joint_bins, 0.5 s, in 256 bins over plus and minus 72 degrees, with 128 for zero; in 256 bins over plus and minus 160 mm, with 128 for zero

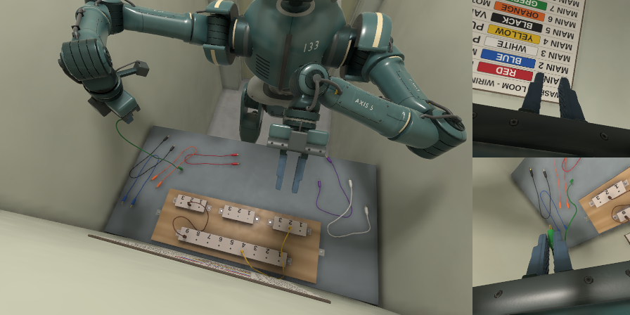R joints 137 58 -114 95 106 -115 57, 410 -375 437, -7 -22 -97, 40 89 -23, 8. L joints 96 24 -69 114 47 -104 75, 510 58 451, 82 0 -57, 0 100 1, 22. Torso joints 454. Base. Camera 676 18 906, -41 -16 -90, -24 97 -6

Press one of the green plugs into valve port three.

134 124 127 121 125 128 120 0 128 128 128 128 128 128 128 52 128 128 128 128
